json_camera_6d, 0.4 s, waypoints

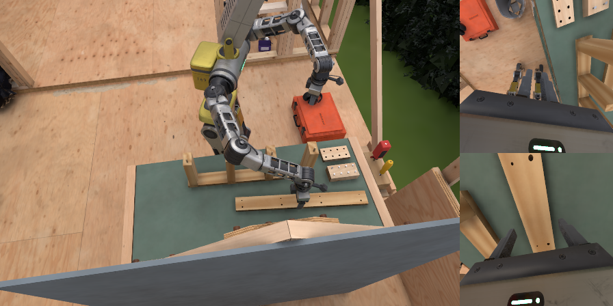R 304 198 1321, 4 52 86, 4 85 -52, 86. L 375 -238 1334, 4 52 85, -42 78 -46, 18. Base. Camera 1317, -4 -52 -85
{"right": {"position": [0.304, 0.198, 1.321], "rotation": [0.998, -0.053, -0.015, 0.037, 0.854, -0.518], "gripper": 0.086}, "left": {"position": [0.375, -0.238, 1.334], "rotation": [0.904, 0.342, -0.256, -0.425, 0.780, -0.459], "gripper": 0.018}, "base": [0.000, 0.000, 0.000]}

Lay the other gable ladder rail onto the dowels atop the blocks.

{"right": {"position": [0.306, 0.220, 1.355], "rotation": [0.998, -0.055, -0.012, 0.040, 0.851, -0.523], "gripper": 0.086}, "left": {"position": [0.375, -0.238, 1.334], "rotation": [0.904, 0.342, -0.256, -0.425, 0.780, -0.459], "gripper": 0.018}, "base": [0.000, 0.000, 0.000]}
